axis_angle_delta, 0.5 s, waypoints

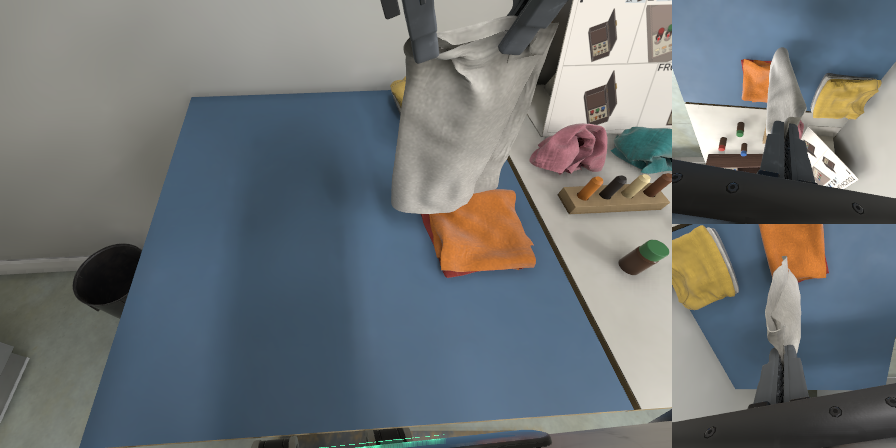R 398 -188 406, 22 13 -97, -98 1 -22, 3. L 396 -107 405, 19 -38 -90, 98 -1 21, 3. Base. Head -5 55. Camera 112 -6 545, 57 -5 -82, -9 -100 0

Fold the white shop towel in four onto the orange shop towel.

right position: -4.2 -6.5 -0.4; rotation: -0.14 0.99 0.02 1.5; gripper: 0.0
left position: -4.2 -6.3 -0.4; rotation: -0.75 0.66 -0.04 1.6; gripper: 0.3
base: 0.0 0.0 0.0
